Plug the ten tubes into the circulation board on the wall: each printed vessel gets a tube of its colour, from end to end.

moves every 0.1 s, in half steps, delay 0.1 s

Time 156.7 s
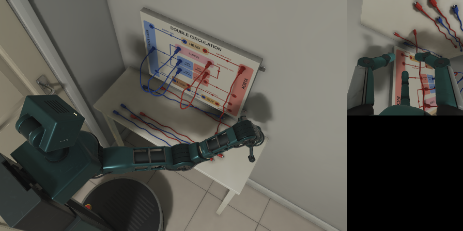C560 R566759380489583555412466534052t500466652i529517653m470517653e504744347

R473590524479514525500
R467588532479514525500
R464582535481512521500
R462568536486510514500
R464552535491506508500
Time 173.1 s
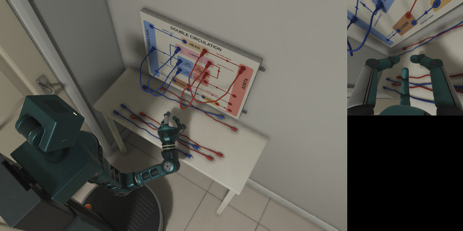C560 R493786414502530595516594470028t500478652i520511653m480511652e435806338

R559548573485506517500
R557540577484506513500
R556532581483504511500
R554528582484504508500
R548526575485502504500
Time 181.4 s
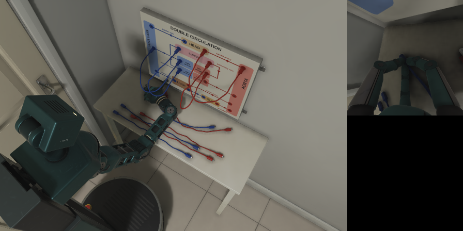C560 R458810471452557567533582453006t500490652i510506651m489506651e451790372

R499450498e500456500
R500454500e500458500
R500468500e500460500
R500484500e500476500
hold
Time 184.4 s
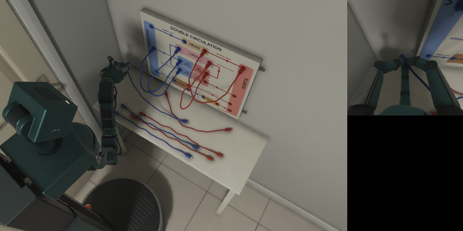C560 R435761474548539579569539439006t500491652i510506651m489506651e422788366

R509400482509520505500
R515400480510522510500
R524402478513524516500
R528406477512526518500
R532410476512526521500
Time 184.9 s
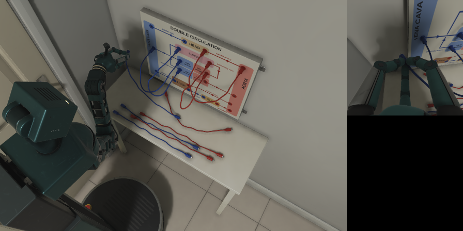C560 R440734468560536572551551431006t500491652i510506651m489506651e418781380

R535416477513526523500
R538420477513526523500
R539422478513524523500
R541428484513524523500
R543436493512522521500t500503498i496498498m504498498
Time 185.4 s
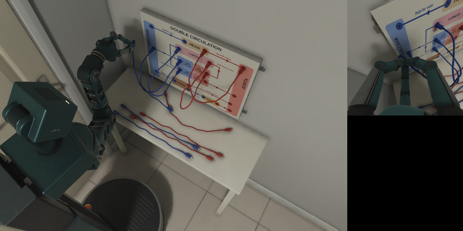C560 R450712462567542562522568430001t500493651i508505650m491505650e416766397

R544452510508518516500t500503498i496498498m503498498
R543470524506512511500t500502502i500500503m500500503
R525490521
Rt500503501i499499502m501499502
Ri496497500m504497500
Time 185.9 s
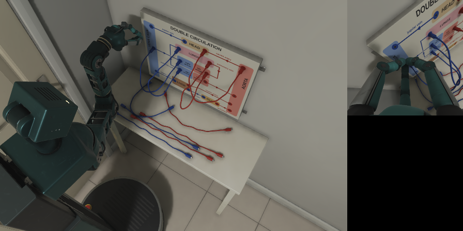C560 R459704465569546556506573432001t500493654i508505653m491505653e421755406

R499500498500500500500t500504498i497498498m503498498
R500500500t500506497i494497497m506497497
hold
hold
hold
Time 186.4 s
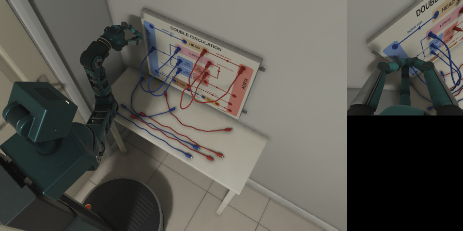C560 R459704465569546556506573432000t500493654i507504653m493504653e421755406

hold
R491512505500494497500
R482526512499486493500t500501498i499499498m501499498
R473540517497478490500t500489500i509505500m491505500
R465548521497474487500t500481500i516510500m484509500
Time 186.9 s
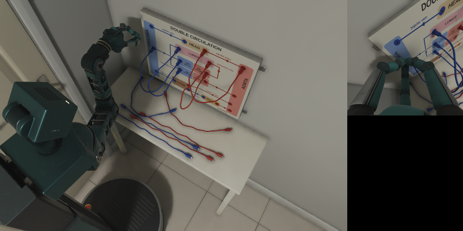C560 R455709467565544562516572433003t500491653i509505652m491505652e421760403

R461558524497470487500t500480499i517510500m484510500
R455564527497466487500t500487499
R455566527498464488500i505503500
R453570525498464488500
R453578525500464490500
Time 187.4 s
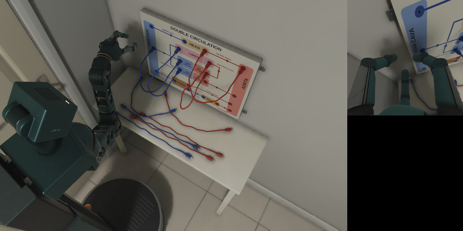C560 R443726475548538579544567440042t500470652i525514652m475514652e422774389

R452584523501466492500
R456590523503468495500
R461592522507470499500
R471596516511478507500
R480598511514486511500
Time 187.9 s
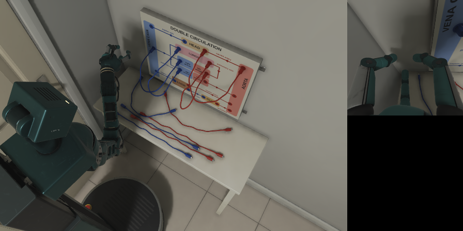C560 R432747480528533590560567456042t500470652i525515652m475515652e424784375

R489586506517498515500
R495572504520508518500
R494554502521514519500
R494542502521520519500
R496536498521524519500
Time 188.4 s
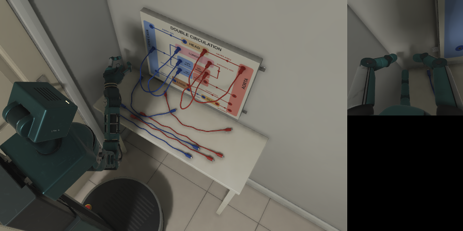C560 R429766482528522594547582467042t500470652i525515652m475515652e422790360

R501536494518526519500
R504540492512528521500
R505542493506528523500
R508544494500526526500
R510546497494524528500
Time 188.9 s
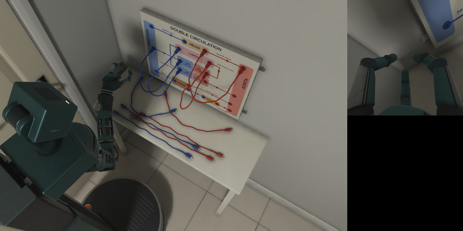C560 R430777480546519587522592468042t500470652i525515652m475515652e418790359

R513544497493522529500
R516544497490520529500
R520544499487518531500
R523542500487516531500
R528542500487514531500
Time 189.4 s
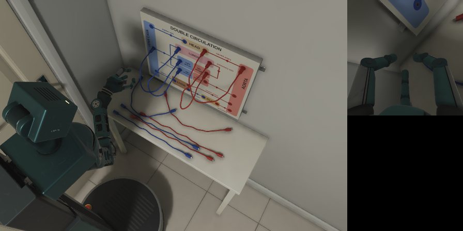C560 R435790479553540575490591459042t500470652i525515652m475515652e416788364

R534540503488512530500
R535540508490508526500
R530542512494506521500
R521538514
R511530514500500500500
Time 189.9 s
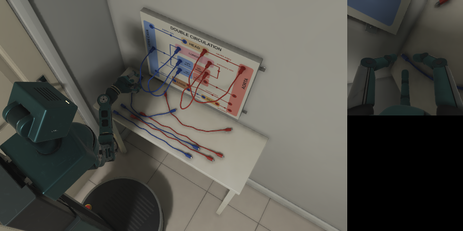C560 R443802481547558566466582453042t500470652i525515652m475515652e418787368

R505518509
hold
hold
hold
R497500503t500505500i495497500m504498500
R497502505500498500500t500511500i491495500m509495500
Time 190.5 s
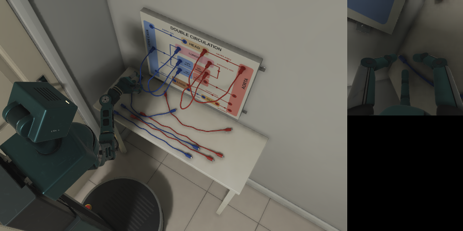C560 R444805483548557567467582453040t500471652i524514652m475514652e418786370

R495502507500496500500t500502499i497498499m503499499
R494502508t500505498i493496497m507496497
R496504511500496500500t500504500i497498500m503499500
R498506517t500502501i498499501m501499501
R502510519500496500500t500502501i499499502m501500502
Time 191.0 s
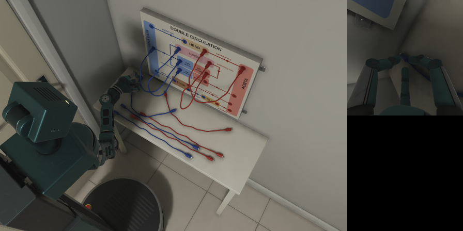C560 R443806485546557568468582452023t500480652i517510652m483510652e418785372

R504512520t500501500i499499500m501499500
R507512518t500505498i494496497m506497497
R505512516500498500500t500501500i499499500m501500500
R504514512t500502499i496498498m504498499
R503514507t500504499i494497498m505497498
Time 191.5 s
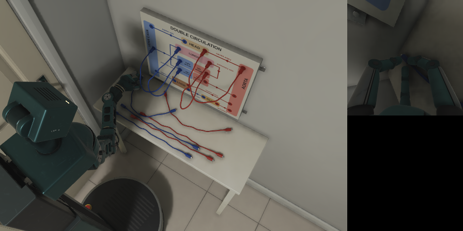C560 R444809490544557569469582452017t500483651i513508651m485509651e418783376

R503512503t500499501i501500501m499501501
R503510503t500501500i498499500m501499500
R501510502t500502499i498499499m502499499
R501510502t500504499i496498498m504498499
Rt500503499
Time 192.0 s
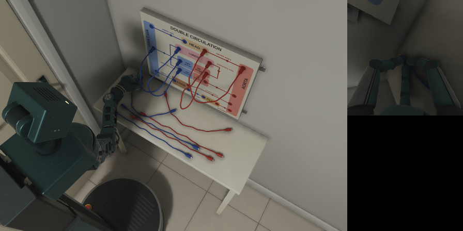C560 R444811491544557569469582452010t500486651i510506650m489506650e418782378

R502508499t500502499i496497498m503498499
Rt500501500i497498499m502499500
Rt500501500i496497498m503498499
Rt500501500i495497498
Rt500502500m504498499
hold
Rm504498498
Rt500502499i494496497m505497498
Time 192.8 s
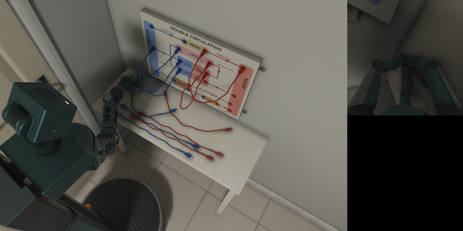C560 R444811491544557569469582452006t500489650i510506651m490506651e418782378

hold
hold
R499494496
R496476488
R486454480
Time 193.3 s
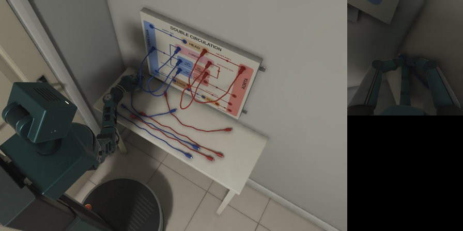C560 R444811490544557569469582452005t500490650i510506651m490506651e418783376

R478444469502500496500
R470440473505496483500
R468442480509492472500
R473448489512492467500
R475452492513490466500
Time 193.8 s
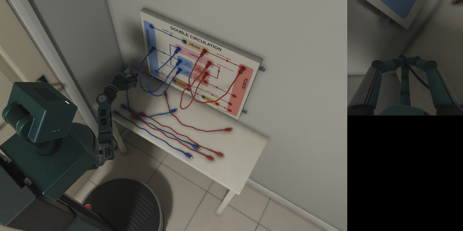C560 R438797484548550572480586454005t500490650i510506651m490506651e417786369

R479454494513488466500
R483452495512486467500
R486450496510484468500
R491450495509482467500
R493450495506478469500
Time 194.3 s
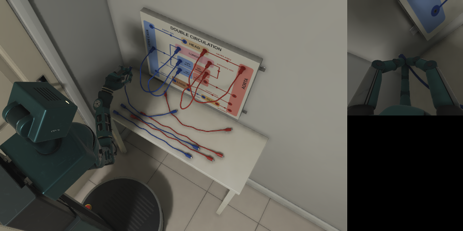C560 R432782483550524583516592464005t500490650i510506651m490506651e417789363

R497450497500476472500
R498452501493476475500
R498456504487474477500
R500456500482476481500
R503458495478480482500
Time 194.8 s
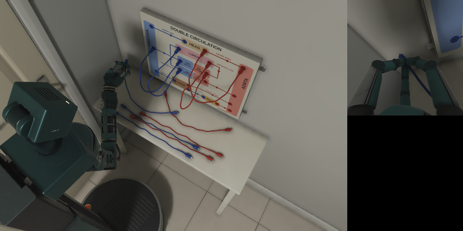C560 R431769483535518592545583466005t500490650i510506651m490506651e422790361

R504452492478484482500
R505444491478488482500
R504426486479496484500
R509410482481506487500
R515402475485516491500
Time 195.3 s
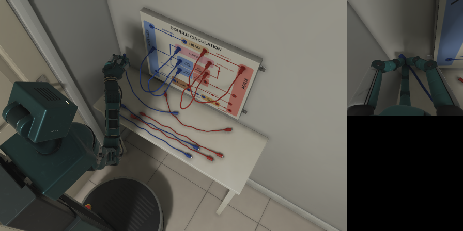C560 R433753480531531590560567456005t500490650i510506651m490506651e423786370

R522402470490522498500
R529406466494528505500
R536410465496532508500
R538414464499534511500
R539418466500534513500
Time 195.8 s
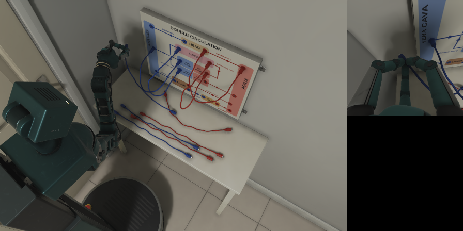C560 R441728471550538578546564439005t500490650i510505651m490506651e420775388

R539424466501534514500
R540428467503534516500
R541434474504534517500
R543440483503532516500
R542454502502526512500
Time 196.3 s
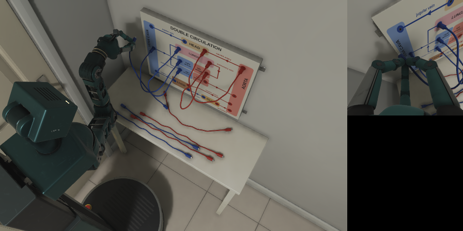C560 R451710463564544563519570431005t500490650i509505651m490506651e418762401

R542472520502518509500
R535492531
R525504531
R511506520
hold
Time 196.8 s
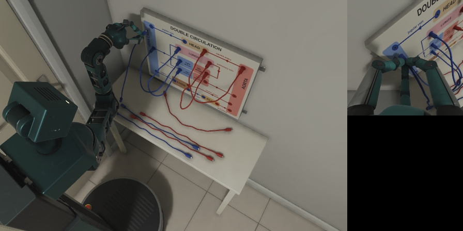C560 R461705468569548554504572431005t500490650i509505651m490506651e422753407

R498500501
hold
hold
R501500502498500501500
R506498508494500502500
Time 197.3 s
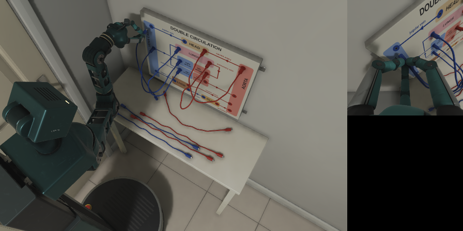C560 R461705469569548554504572431005t500490650i509505651m489506651e422753407

R511496517489502506500
R515496521488504507500
R515498521492502506500
R511500517495502504500
R509502511
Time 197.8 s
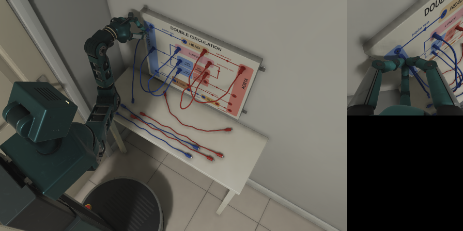C560 R464705473567555549500567425005t500490650i509505651m489506651e424747411

R508502509
R506502511
R506500511
R507502512i495497498m504498498
R509504514
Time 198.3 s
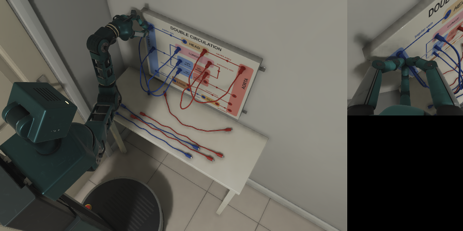C560 R465705475567556548499566425005t500490650i509505651m489506651e426746411

R509506514500498500500
R510506515t500500501
R512508518
R514508520
R515508521m505497498
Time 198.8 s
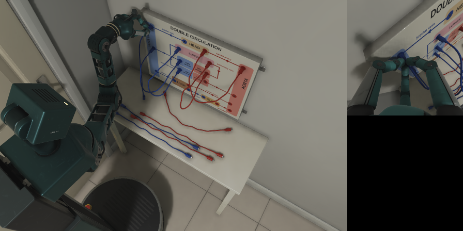C560 R466705476567556549499566425005t500491650i510506651m489506651e426746411

R515508521i494497498
R516512523
hold
R515512521
R510510515
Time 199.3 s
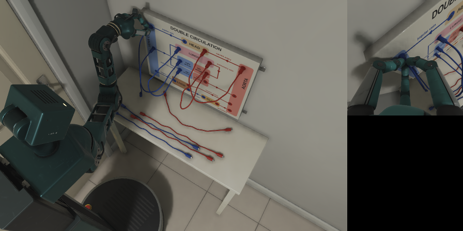C560 R467705477567556549499566425005t500492650i510506651m489506651e427745411

R506506508
R501504502
R497502497
Rt500501499
R500502497i494496497
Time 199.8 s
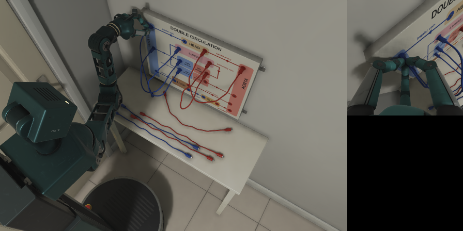C560 R466705477567556549500566425005t500490651i509505652m490506651e426746411

Rm505497497
hold
hold
hold
R500502500t500501500i495497497m505497498
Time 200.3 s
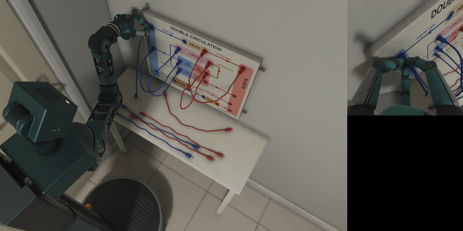C560 R466705476567556549500566425005t500490650i509505652m490506651e426746411

Rt500496501i500500499m500500499
R501500502t500490502i507504501m494503501
R501500502t500488502i510506501m491505501
R497498500i510506501m491505501
R494494499i506503500m495503500
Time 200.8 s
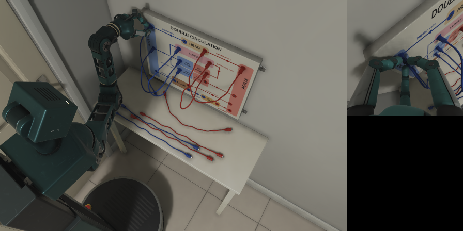C560 R466705477567556549500566425022t500480652i516509652m484509652e426746411

R486482496i502501500
R478472492
R462464479
R448462465
R430464459494498499500
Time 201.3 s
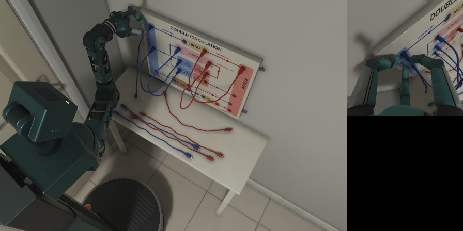C560 R461700474567556549500566425029t500478653i520511652m480511652e423742413

R420478462484494500500t500497500i502501500m498501500
R416510486469484500500t500491500i507504500m493504500
R419546512454478501500t500489500i510505500m490506500
R435572527446474500500
R450586533444474501500
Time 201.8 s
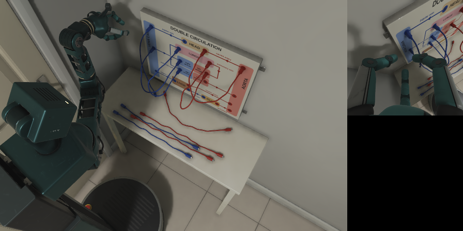C560 R441700469562565543508549413043t500470653i525515652m475515652e409735415

R467596532446474503500m499501500
R479602528447474504500
R489604522450474505500
R498606517451476506500
R506606513454478509500
